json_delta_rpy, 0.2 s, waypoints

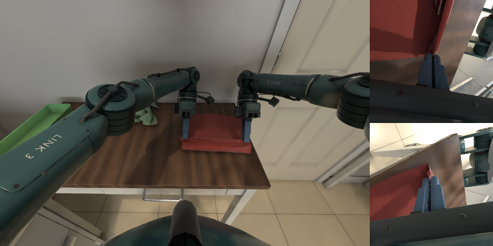R 460 -216 891, -68 6 -73, -73 7 68, 2. L 476 -3 891, -60 6 -80, -80 6 60, 2. Base. Head 0 42. Camera 113 0 1278, 74 0 -67, 0 -100 0

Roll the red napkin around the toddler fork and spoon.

{"right": {"position": {"x": 1.4, "y": 0.9, "z": -3.3}, "rotation": {"roll": 0.0, "pitch": 0.9, "yaw": 0.0}, "grip": 0.03}, "left": {"position": {"x": 0.5, "y": 0.3, "z": -8.0}, "rotation": {"roll": -0.2, "pitch": -1.2, "yaw": 0.0}, "grip": 0.03}, "base": {"forward": 0.1, "left": 0.2, "turn_left": 0.0}}
